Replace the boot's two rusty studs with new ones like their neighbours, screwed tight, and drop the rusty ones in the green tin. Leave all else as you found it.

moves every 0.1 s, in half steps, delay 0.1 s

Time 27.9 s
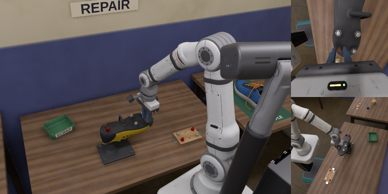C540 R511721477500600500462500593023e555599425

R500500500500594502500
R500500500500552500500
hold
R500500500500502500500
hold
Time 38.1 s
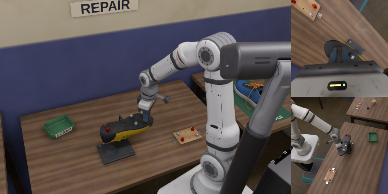C540 R511721477500600500481500402015e555599425

R500494500502384500500
R500494500502384500500
R500494500502384500500
R500494500502384500500
R500494500502384500500
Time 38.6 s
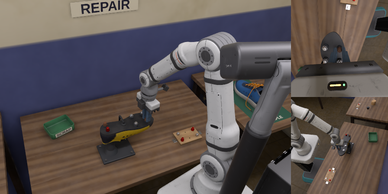C540 R511721477500600500574500433015e555599424

R500494500500416500500
R500496500500460500500
R500500500
hold
hold
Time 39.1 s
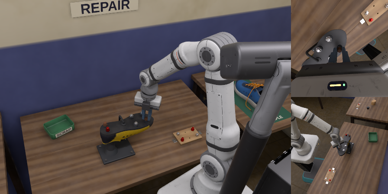C540 R511720477500600500597500475015e556599424

hold
R500482500
R496462499
R473452505
R446456509
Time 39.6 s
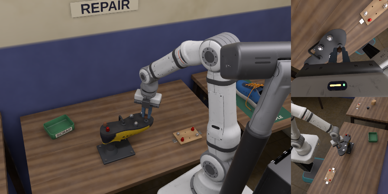C540 R510715477500600500597500475015e557598422

R415474515
R397490517
R389498518502500502500
R387500517503500504500
R387498517507500509500
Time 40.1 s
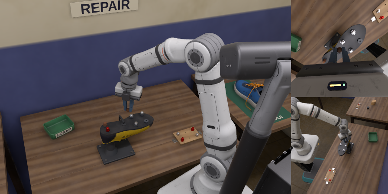C540 R487710481500600501597500475015e548601427

R386500519508500513500
R384498521510500515500
R384498521510500517500
R384498521510500517500
R385502519512500520500
